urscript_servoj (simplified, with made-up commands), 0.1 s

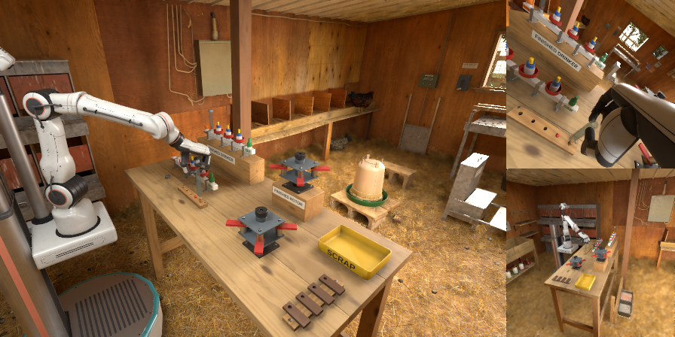R joints 39 -3 109 20 55 -73, 536 -247 1016, 4 0 -100, 100 2 4, 4, tips 24 48 154, 26 83 157, 9 64 91, -14 60 81, -31 59 73. Torso joints 402. Base. Camera 76 -1236 1522, 56 72 -41, 79 -61 0
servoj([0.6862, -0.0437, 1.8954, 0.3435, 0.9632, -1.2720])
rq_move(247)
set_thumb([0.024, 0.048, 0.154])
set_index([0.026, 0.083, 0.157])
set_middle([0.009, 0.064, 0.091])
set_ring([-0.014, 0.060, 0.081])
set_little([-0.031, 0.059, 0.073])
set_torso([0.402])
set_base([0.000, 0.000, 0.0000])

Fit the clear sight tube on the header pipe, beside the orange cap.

servoj([0.5999, -0.1036, 1.9091, 0.2776, 0.9590, -1.1407])
rq_move(255)
set_thumb([0.029, 0.080, 0.136])
set_index([0.033, 0.053, 0.136])
set_middle([0.009, 0.064, 0.089])
set_ring([-0.014, 0.061, 0.079])
set_little([-0.030, 0.059, 0.073])
set_base([0.000, 0.000, 0.0001])
